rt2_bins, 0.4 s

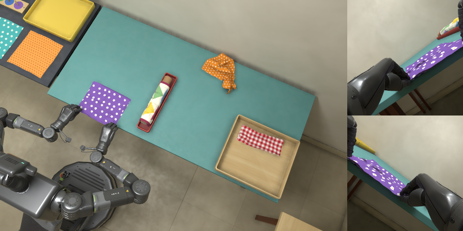R 503 -122 16, 67 10 -73, 72 11 68, 0, tips 15 39 126, 22 51 126, 4 48 126, -13 47 122, -27 49 109. L 506 94 16, 68 -8 -73, -72 9 -68, 0, tips 15 -40 125, 21 -51 126, 5 -49 126, -13 -47 121, -27 -48 109. Base. Camera 291 -616 1626, 25 11 -96, 43 -90 1

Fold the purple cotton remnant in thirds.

0 116 127 137 123 158 128 255 128 128 128 128 128 128 128 128 128 128 128 128 128 128 128 115 127 137 132 160 128 255 128 128 128 128 128 128 128 128 128 128 128 128 128 128 128 128 128 128
